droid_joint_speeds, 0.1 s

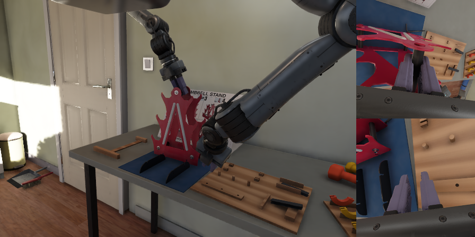R joints 30 53 -123 107 43 -31 -93, 234 -195 77, 54 32 -78, 1 -93 -37, 20. L joints 93 26 -125 120 -33 -23 -6, 383 14 284, 20 -40 -90, 2 -91 41, 15. Torso joints 650. Base. Camera -415 -477 400, 82 52 -24, 54 -84 4

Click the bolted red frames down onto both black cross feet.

[0.00, 0.00, 0.00, 0.00, 0.00, 0.00, 0.00, 0.79, 0.14, 0.04, 0.10, 0.13, -0.15, 0.07, 0.15, 1.00, 0.001, 0.000, 0.000, 0.00]
